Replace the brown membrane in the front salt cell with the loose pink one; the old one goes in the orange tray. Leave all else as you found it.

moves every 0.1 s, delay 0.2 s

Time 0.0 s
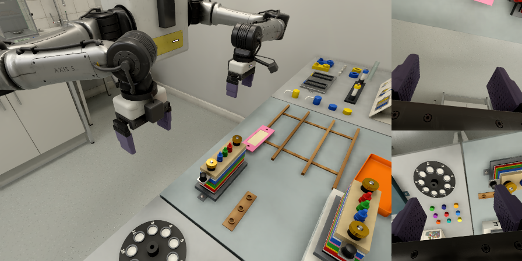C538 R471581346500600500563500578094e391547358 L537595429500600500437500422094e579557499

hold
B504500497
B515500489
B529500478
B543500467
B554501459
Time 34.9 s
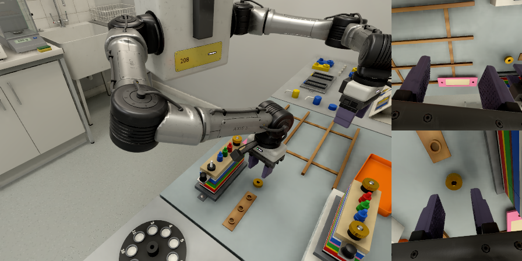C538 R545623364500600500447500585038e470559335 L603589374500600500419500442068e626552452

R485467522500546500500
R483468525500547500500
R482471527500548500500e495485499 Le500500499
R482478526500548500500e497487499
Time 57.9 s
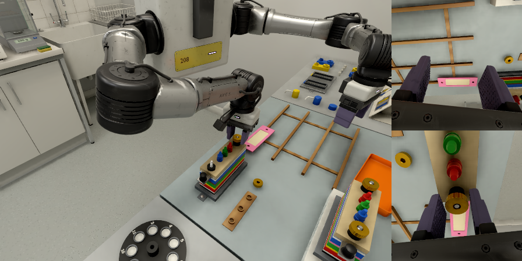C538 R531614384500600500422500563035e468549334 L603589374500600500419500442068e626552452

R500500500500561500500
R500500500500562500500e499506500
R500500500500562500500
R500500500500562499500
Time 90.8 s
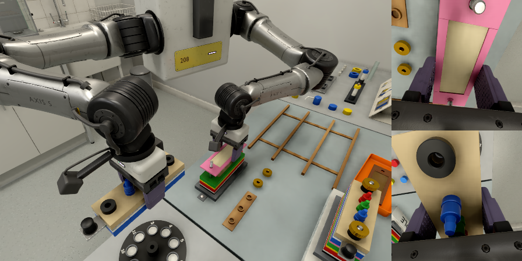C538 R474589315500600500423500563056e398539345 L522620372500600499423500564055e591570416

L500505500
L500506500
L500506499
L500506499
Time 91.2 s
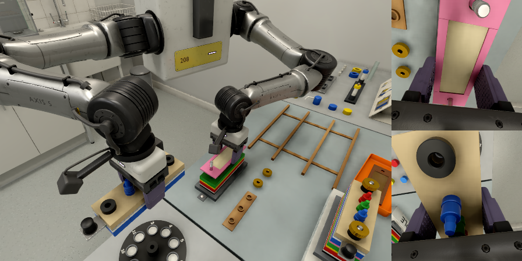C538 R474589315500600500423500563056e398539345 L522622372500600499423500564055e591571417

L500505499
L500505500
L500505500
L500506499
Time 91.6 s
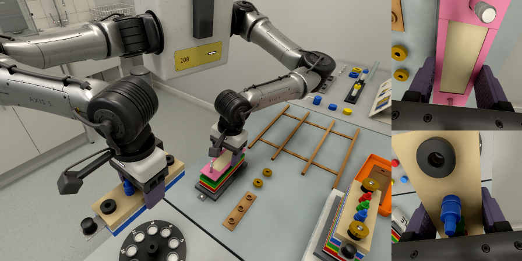C538 R474589315500600500423500563056e398539345 L522624372500600499423500564055e590573417

L500506499
L499505499
L500505499
L500504500
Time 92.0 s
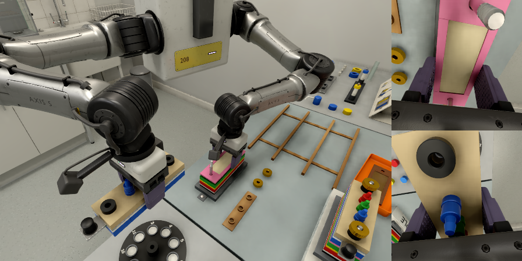C538 R474589315500600500423500563056e398539345 L522627372500600499423500564055e590574417

L500502500
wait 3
L500500500500500500511
hold
L500500499
hold
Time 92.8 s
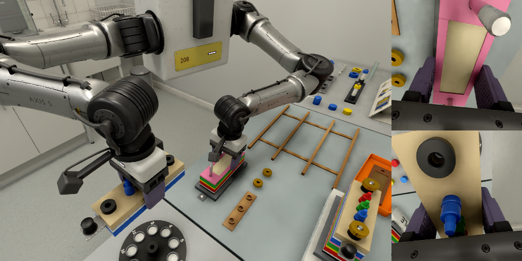C538 R474589315500600500423500563056e398539345 L522628372500600499423500564055e590575417

hold
hold
L500499500
L500493500
R501498500 L500485499
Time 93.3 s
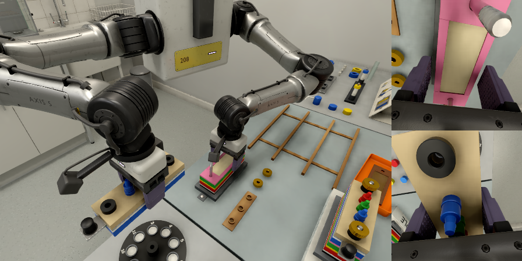C538 R474589315500600500423500563056e398539345 L522628372500600499423500564066e590575417

R504499504 L500475499
R508499509 L500467499
R513500515 L501462499
R518501520 L502461500500500500506e504477497
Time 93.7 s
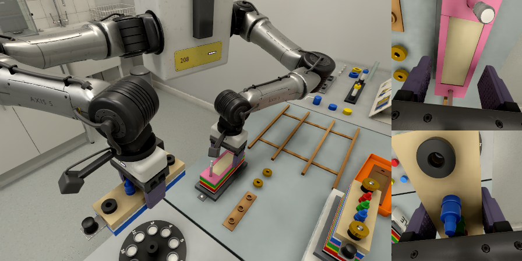C538 R475589316500600500423500563056e399539345 L522620372500600499423500564066e591570416

R523502526 L509464500e509478501
R527503531 L519469501501500500510e515480506
R531504535 L533477502
R534505538e529494487 L544483503500500500515
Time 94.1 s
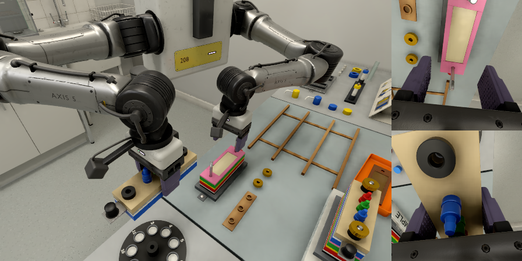C538 R481590324500600500423500563056e402538343 L523607372500600499423500564066e593563416

R535505540e533492487 L551488504
R535505540e537492487 L553491505500500500504
R535504540e540495487 L553493509
R535504540e546494489 L552492514500500500505
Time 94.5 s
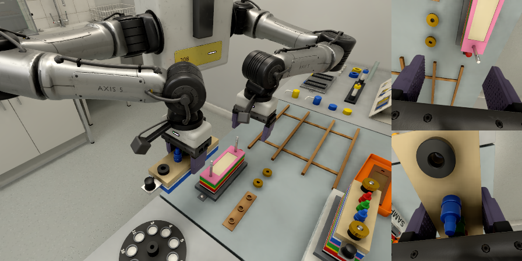C538 R497593342500600500423500563056e418535337 L543598374499600500423500564084e608558428

R535505540e546496490 L551492520
R533506538e548497493 L548492524501500499504
R529509533e545500495 L546491528
R523515526e539504497 L544492531
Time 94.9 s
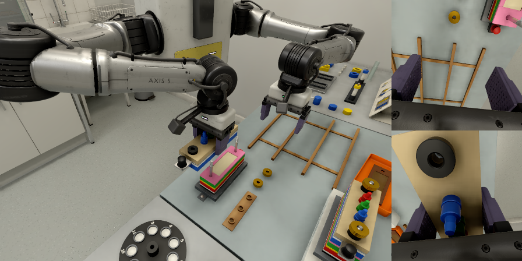C538 R509596358500600500423500563056e433534334 L562595380499600500423499564090e618556440

R516519518e528508498 L541492534
R509521510e519511499 L538493534
R503518504e509511499 L532493531
R500513501e503508499 L527494526
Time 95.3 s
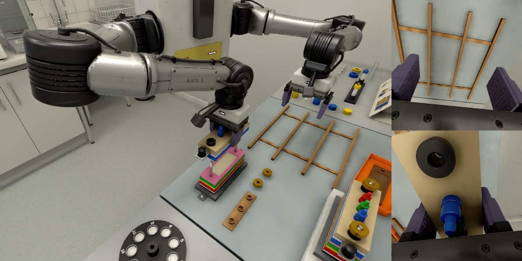C538 R519602369500600500423500563056e449536332 L580592394500600500423500564094e629554459

R500506499e502504500 L520496520
R500501499e501501500 L514497513
Re500499500 L507498506
L502500502
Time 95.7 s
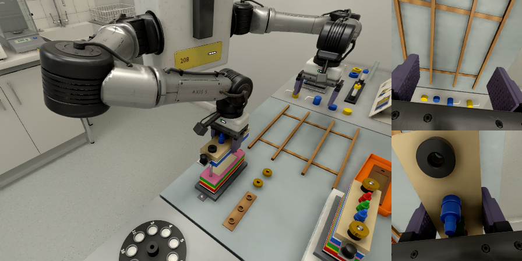C538 R520609371500600500423500563056e452540332 L592589406500600500423500564094e634553475

hold
hold
hold
R500499499
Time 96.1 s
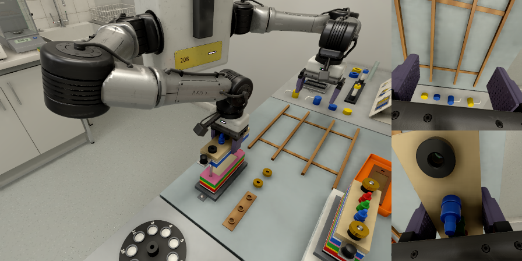C538 R520609371500600500423500563056e452540332 L594589408500600500423500564094e634552478

R500501499
R500503499
R500504500
R500504500
R500504500
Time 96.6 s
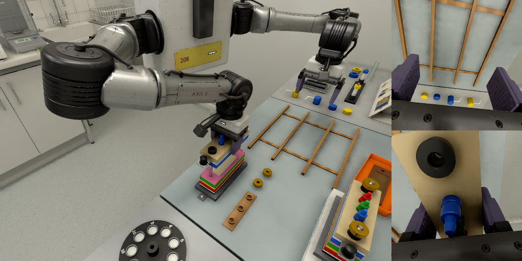C538 R520610370500600500423500563056e452541332 L594589408500600500423500564094e634552478

R500504499
R500504499
R500504500
R500503500
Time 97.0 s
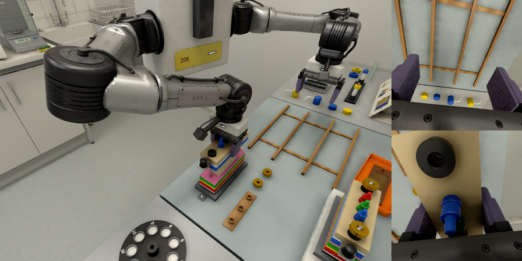C538 R520613370500600500423500563056e452542332 L594589408500600500423500564094e634552478

R500503500
R500504499
R500504500
R500504500
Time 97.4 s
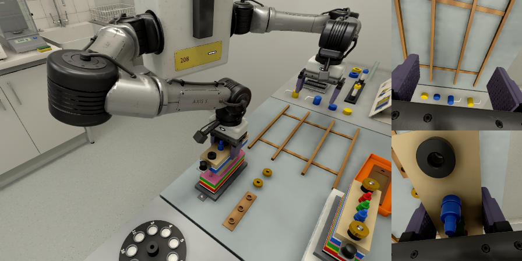C538 R520615371500600500423500563056e452544332 L594589408500600500423500564094e634552478

R500504500
R501504499
R501504499
R500503500
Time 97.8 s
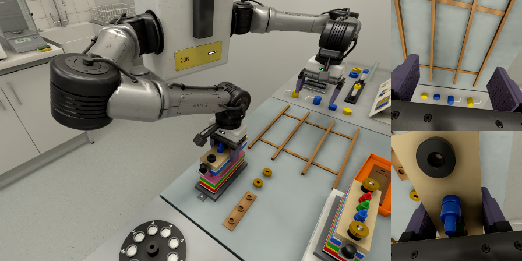C538 R520617371500600500423500563056e453545332 L594589408500600500423500564094e634552478

R500503500
R500504500
R500504499
R500504500
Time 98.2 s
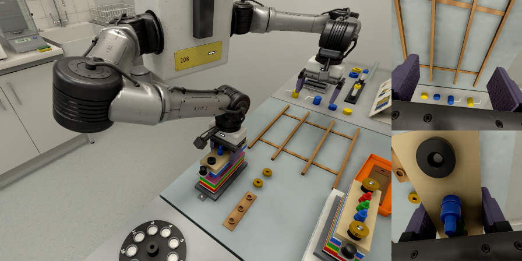C538 R520620371500600500423500563056e453547332 L594589408500600500423500564094e634552478

R500504500
R500504500
R500503499
R500503499e503500501
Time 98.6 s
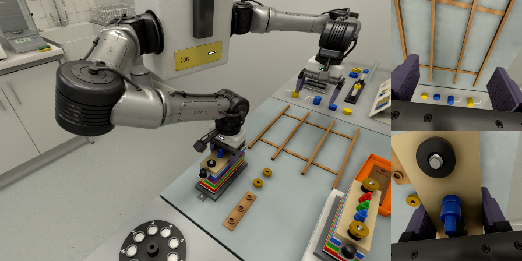C538 R520622371500600500423500563056e454548332 L594589408500600500423500564094e634552478

R500504500e503501500
R500504500e502502500
R500503500e502502501
Re501499500
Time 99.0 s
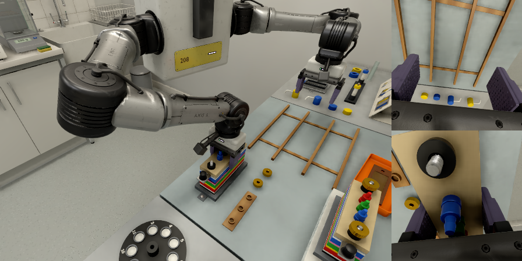C538 R520625371500600500423500563056e454550332 L594589408500600500423500564094e634552477

hold
hold
R500500499500500500512
hold
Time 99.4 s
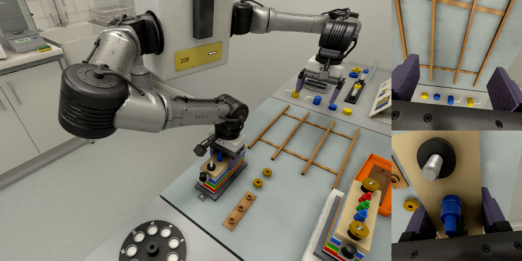C538 R520626371500600500423500563056e455550332 L594589408500600500423500564094e634552477

hold
hold
hold
hold
R500498501
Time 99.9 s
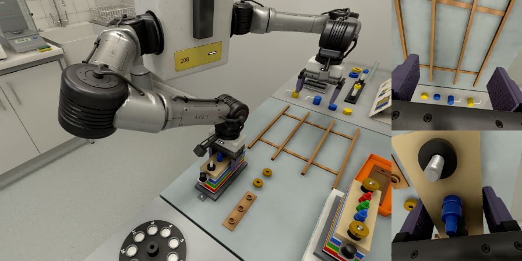C538 R520626370500600500423500563068e454550332 L594589407500600500423500564094e634552477

R500492500
R500485500
R500476500
R500470500
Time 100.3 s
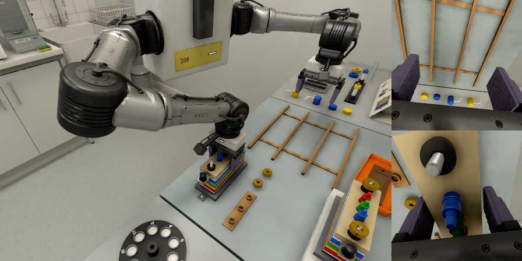C538 R520623370500600500423500563068e454548332 L594589407500600500423500564094e634552477

R500468500
R502470500500500500496
R506476500
R514484500500500500492
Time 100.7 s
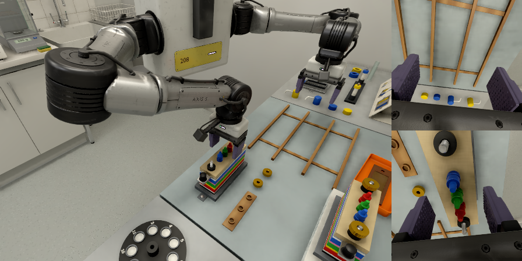C538 R520611370500600500423500563068e452542332 L594589407500600500423500564094e634552478

R524493501e522492502
R533500501500500500496
R542505501
R546509501500500500496
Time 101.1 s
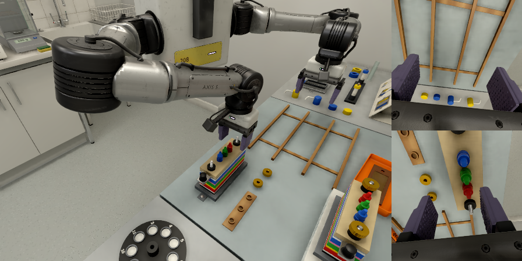C538 R529606371500600500423500563056e460538333 L594589407500600500423500564094e634552477

R546514501
R542518501500500500496
R535523501
R527527501e527515509
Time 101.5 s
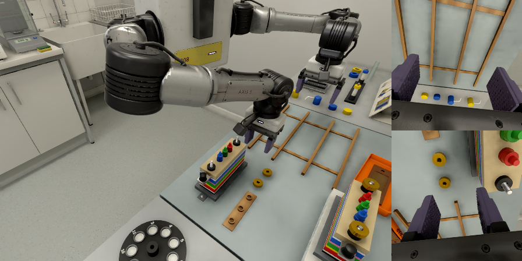C538 R546610371499600500423499563048e474541336 L594589407500600500423500564094e634552477

R517530500 L500500500
R510528500
R504523500
R501515500500500499497
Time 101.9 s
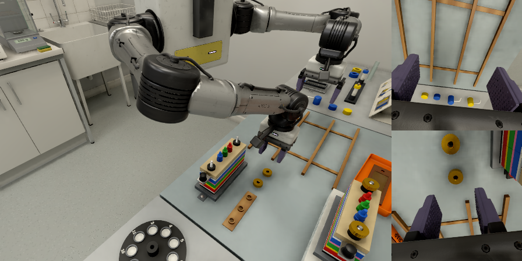C538 R556622372499600500423499563048e485548340 L594589407500600500423500564094e634552478

hold
hold
hold
hold
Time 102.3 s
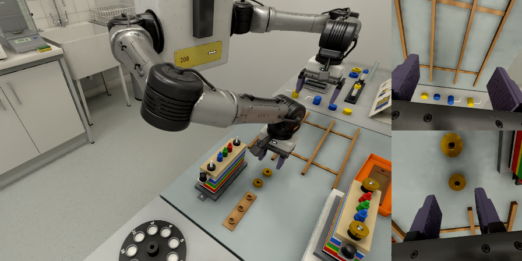C538 R557627372500600500423500563048e487553341 L594589407500600500423500564094e634552478

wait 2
R500506500
R500512500
R499518501
R499520501
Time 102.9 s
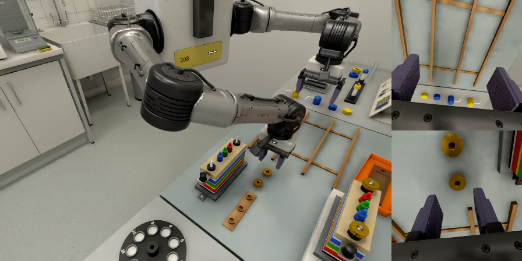C538 R557628372500600500423500563045e487554341 L594589407500600500423500564094e634552478

R500519501
R501517500
R500515500
R499513500
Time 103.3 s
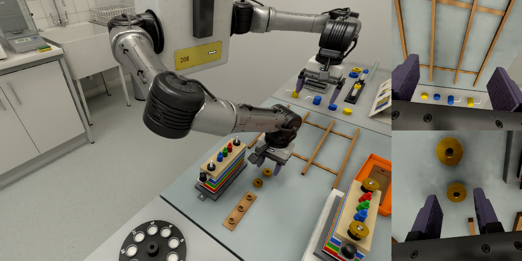C538 R557635372500600500423500563045e488558341 L594589407500600500423500564094e634552478

hold
R500502499
hold
R500500500499500500460
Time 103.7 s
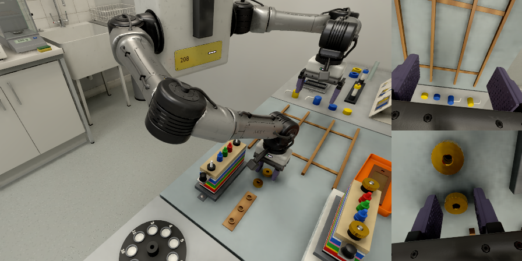C538 R557641372500600500423500563045e488562342 L594589407500600500423500564094e634552478

R500500500500500500460
R500500500500500500460
hold
R500500500500500500460
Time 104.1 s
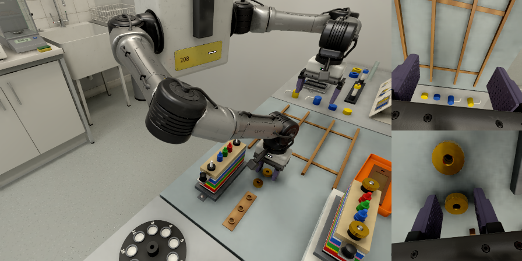C538 R557641372500600500423500563045e488561342 L594589407500600500423500564094e634552478

hold
hold
hold
hold
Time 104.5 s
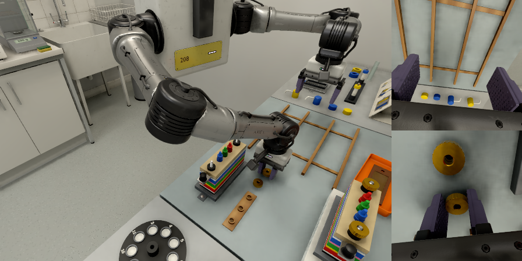C538 R557641372500600500423500563029e488561342 L594589407500600500423500564094e634552478

hold
R500493500e501492499
R500486500
R501480500
R500476500500498500500
R500474500500490500500
